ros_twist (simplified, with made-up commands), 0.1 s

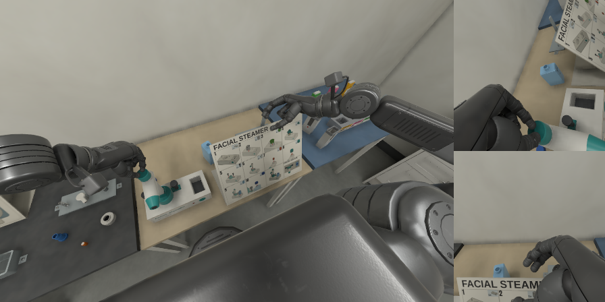R 343 -305 345, 12 70 -71, 98 -17 0, 44, tips 15 17 125, 24 76 126, 7 76 125, -10 40 66, -21 39 59. L 348 124 299, 0 1 -100, -70 71 0, 0, tips 15 -36 124, 16 -56 125, 6 -44 74, -10 -40 66, -22 -39 60. Base. Head -23 54. Camera 58 -29 691, 53 -23 -81, -39 -92 0

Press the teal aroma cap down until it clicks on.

right_twist: {linear: {x: 0.000, y: 0.000, z: 0.000}, angular: {x: 0.00, y: 0.00, z: 0.00}}
right_gripper: {position: 0.045}
right_thumb: {thumb_x: 0.000, thumb_y: 0.000, thumb_z: 0.000}
right_index: {index_x: 0.000, index_y: 0.000, index_z: 0.000}
right_middle: {middle_x: 0.000, middle_y: 0.000, middle_z: 0.000}
right_ring: {ring_x: 0.000, ring_y: 0.000, ring_z: 0.000}
right_little: {little_x: 0.000, little_y: 0.000, little_z: 0.000}
left_twist: {linear: {x: -0.010, y: 0.004, z: -0.030}, angular: {x: 0.00, y: 0.00, z: 0.00}}
left_gripper: {position: 0.000}
left_thumb: {thumb_x: 0.000, thumb_y: 0.000, thumb_z: 0.000}
left_index: {index_x: 0.000, index_y: 0.000, index_z: 0.000}
left_middle: {middle_x: 0.000, middle_y: 0.000, middle_z: 0.000}
left_ring: {ring_x: 0.000, ring_y: 0.000, ring_z: 0.000}
left_little: {little_x: 0.000, little_y: 0.000, little_z: 0.000}
cmd_vel: {linear: {x: 0.000, y: 0.000}, angular: {z: 0.00}}
head: {pan: 0.00, tilt: 0.00}
